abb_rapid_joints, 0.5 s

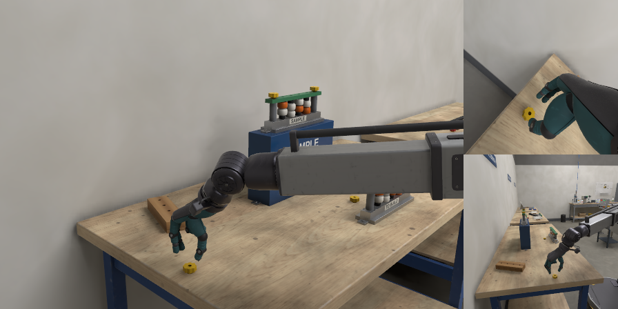R joints -38 82 237 -18 -49 30, 716 480 52, 0 0 -100, 96 26 0, 44, tips 15 18 122, 23 77 123, 6 77 123, -8 31 78, -18 32 70. Torso joints 697. Base. Camera -78 921 526, 79 -55 -27, -58 -82 0
MoveAbsJ [-37.7,82.4,236.9,-17.7,-48.8,30.2], vmax, fine, tool0;
g_MoveTo 43.8;
Set_thumb [15.1,18.1,121.7];
Set_index [23.4,77.0,123.1];
Set_middle [6.3,76.8,122.6];
Set_ring [-8.3,31.4,77.8];
Set_little [-18.1,31.9,70.5];
Set_torso [697.0];
Set_base [0.0,0.0,0.0];

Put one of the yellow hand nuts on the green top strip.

MoveAbsJ [-37.8,80.2,239.4,-18.4,-46.7,31.2], vmax, fine, tool0;
g_MoveTo 39.5;
Set_thumb [15.1,21.6,121.7];
Set_index [23.4,72.5,123.1];
Set_middle [6.3,73.8,122.6];
Set_ring [-8.4,31.0,77.3];
Set_little [-17.7,32.1,70.0];
Set_base [0.0,-0.1,0.0];
